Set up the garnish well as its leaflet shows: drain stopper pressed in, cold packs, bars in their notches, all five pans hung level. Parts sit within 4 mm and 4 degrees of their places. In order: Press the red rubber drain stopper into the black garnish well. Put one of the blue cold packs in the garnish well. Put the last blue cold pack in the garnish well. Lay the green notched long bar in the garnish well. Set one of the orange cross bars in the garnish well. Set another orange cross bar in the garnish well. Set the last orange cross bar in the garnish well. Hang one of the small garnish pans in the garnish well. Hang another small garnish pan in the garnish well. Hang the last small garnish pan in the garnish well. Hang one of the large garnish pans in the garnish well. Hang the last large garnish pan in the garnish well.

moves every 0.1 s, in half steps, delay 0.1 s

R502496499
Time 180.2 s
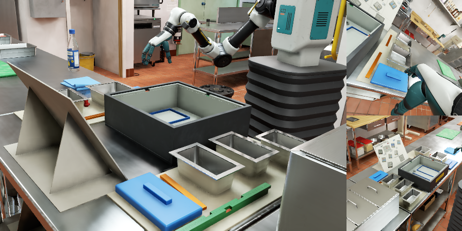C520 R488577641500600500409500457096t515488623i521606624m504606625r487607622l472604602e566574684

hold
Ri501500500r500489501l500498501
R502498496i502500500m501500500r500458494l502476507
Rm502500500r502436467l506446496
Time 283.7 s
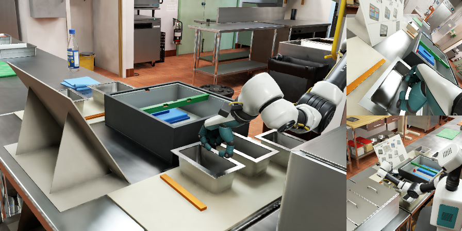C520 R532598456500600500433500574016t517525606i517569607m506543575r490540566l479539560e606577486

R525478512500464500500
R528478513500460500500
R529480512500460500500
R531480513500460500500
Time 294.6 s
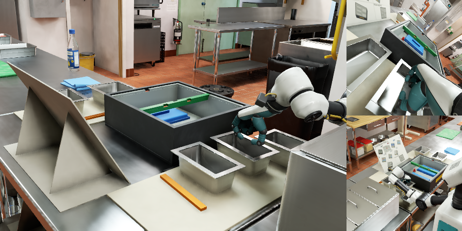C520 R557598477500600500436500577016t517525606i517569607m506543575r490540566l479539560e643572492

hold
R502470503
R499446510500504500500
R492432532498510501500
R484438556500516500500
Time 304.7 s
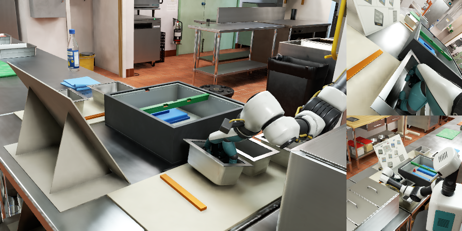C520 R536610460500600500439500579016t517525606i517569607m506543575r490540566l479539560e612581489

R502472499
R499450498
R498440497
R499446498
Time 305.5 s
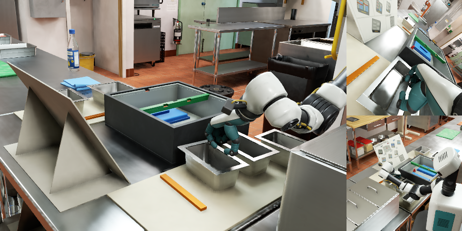C520 R536598460500600500439501579016t517525606i517569607m506543575r490540566l479539560e610578488

hold
R497476495500496500500
R488460489500490500500
R478464481501482502500
R469486472501474502500
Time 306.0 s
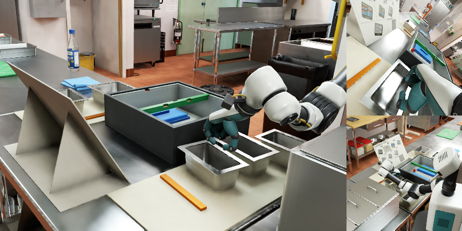C520 R534594458501600500436501577016t517525606i517569607m506543575r490540566l479539560e609577487

R461498466500468500500
R455502461498462501500
R451502458498460501500
R452502460498460501500
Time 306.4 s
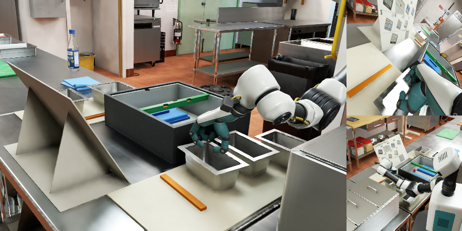C520 R526594451501600500420501560016t517525606i517569607m506543575r490540566l479539560e607573483

R453500462498460501500
R457502464499460503500
R462502468499460503500
R466502470498460501500
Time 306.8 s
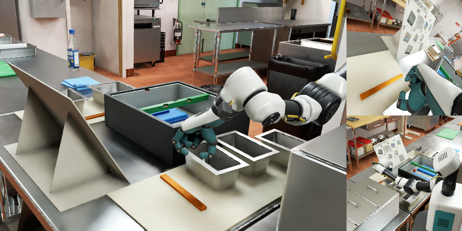C520 R516595444501600500407501536016t517525606i517569607m506543575r490540566l479539560e604567479

R469502475498460501500
R474502479498460501500
R480502484498460501500
R484502487498460501500
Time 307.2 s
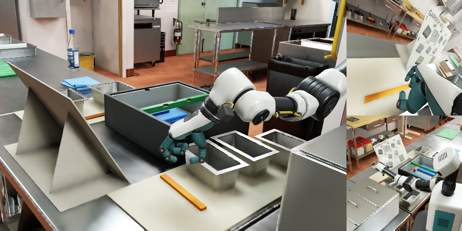C520 R509597438501600500400501509016t517525606i517569607m506543575r490540566l479539560e602563478

R489500491498460501500
R493500493498458501500
R496502498498460501500
R498502501498460501500
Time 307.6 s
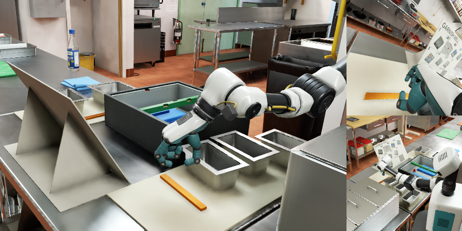C520 R507598436501600500402501480016t517525606i517569607m506543575r490540566l479539560e600562480

R500502500498460501500
R501504502498460501500
R501524502498464501500
R501544502498470501500
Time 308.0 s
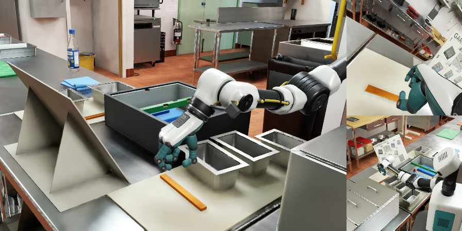C520 R506600436501600499411500454016t517525606i517569607m506543575r490540566l479539560e598562485

R503554501500480500500
R504546499
R504526499
hold
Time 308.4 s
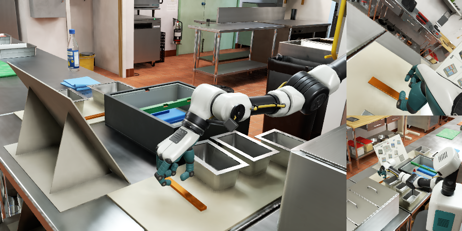C520 R506610436501600499417500444016t517525606i517569607m506543575r490540566l479539560e598561485

hold
hold
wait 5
R506494501
hold
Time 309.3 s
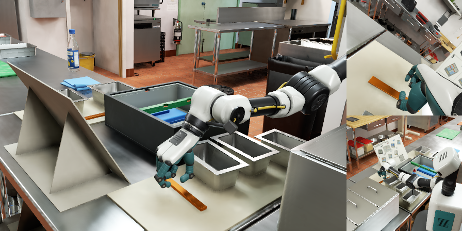C520 R505610436501600499417500444016t517525606i517569607m506543575r490540566l479539560e598562485

R506494501
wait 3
R511502505
R517508511
R519512514
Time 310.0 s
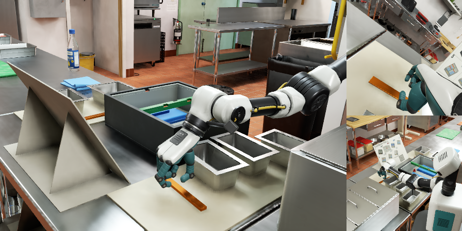C520 R506610436501600499417500444016t517525606i517569607m506543575r490540566l479539560e598563486

R518512512
R518512509
R517514508501498502500
R513516506
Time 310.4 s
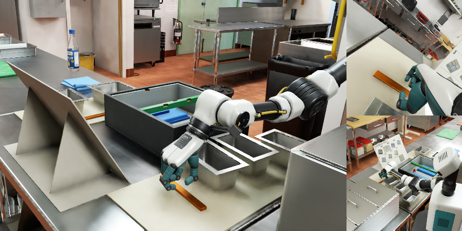C520 R509614439500600499417500444016t517525606i517569607m506543575r490540566l479539560e600568490

R507516503
R506510501
R503502501
hold
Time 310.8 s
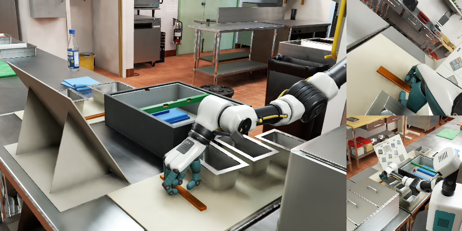C520 R510617439500600500417500444016t517525606i517569607m506543575r490540566l479539560e601570492

hold
hold
Rt500505500i500495500
hold
hold
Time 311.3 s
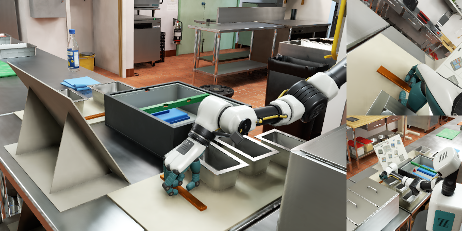C520 R510618439500600500417500444013t517527606i517567608m506543575r490540566l479539560e601570491

Ri500495500
Rt500501500
Rt500497500i500499500
Rt500501499i500498499m500500499r500500499l500500499
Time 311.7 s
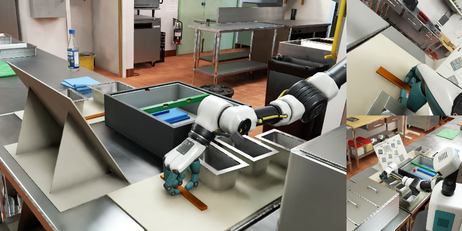C520 R510618439500600500417500444008t517530606i518562608m506543574r490540566l479539560e601570491

Rt501504498i501495497m500500497r500500497l500500498
Rt501509497i502491496l501500497
Rm500500497r500500497
Rt500508497i501492497m500500497r500500497l501501497
R504498499m500500497
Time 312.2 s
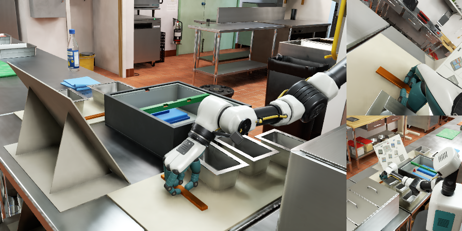C520 R510618439500600500417500444006t518531606i519560607m506543571r490540563l479539557e601570491

R503500501i501491496m500500497r500500497l500500498
Rt501507497m500500497r500500497l500500498
R503500501
Rm500500497r500501497l500501498
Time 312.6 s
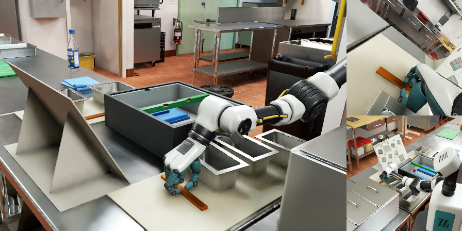C520 R510617439500600500417500444005t517532606i518561608m506544568r490540560l479540554e601570491

hold
hold
R499482498m500501498r500501499l500501499
R494468494
R486458490
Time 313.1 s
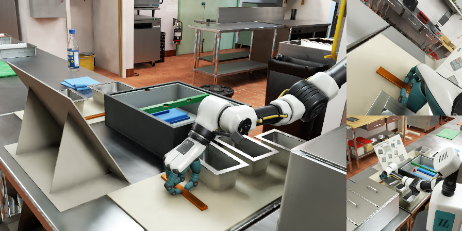C520 R510617439500600500417500444005t518532607i518560608m506544564r490541557l478541552e601569491

R485458488t500508496m500501499r499501499l500500499
R489452491
R497444495
R501428502
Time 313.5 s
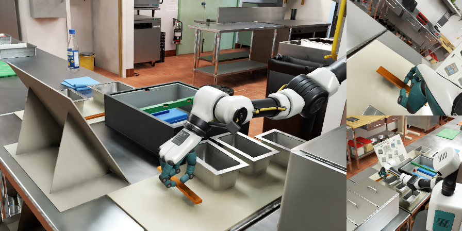C520 R506609437500600500417500444006t518532607i518560608m506545563r490542556l478542551e598564487

R503418501
R503424501
R504444502
R504466502
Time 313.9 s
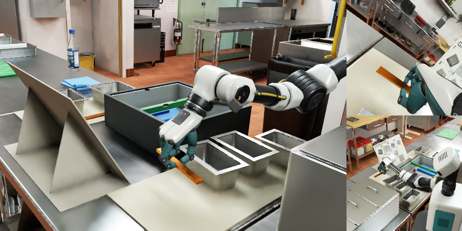C520 R506596436500600500417500444006t518532607i518560608m506545563r490542556l478542551e596561487

R503484501
R503494501
hold
hold
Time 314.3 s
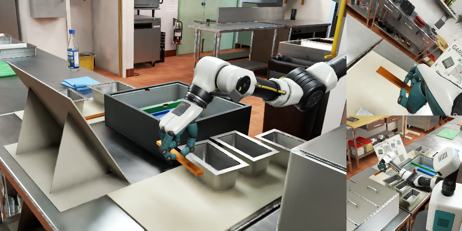C520 R506592436500600500417500444006t518532607i518560608m506545563r490542556l478542551e596559487

hold
R504494502
R504484502e499484498
R504468502e499466498
R504450499e499450498
R506444501e501444497
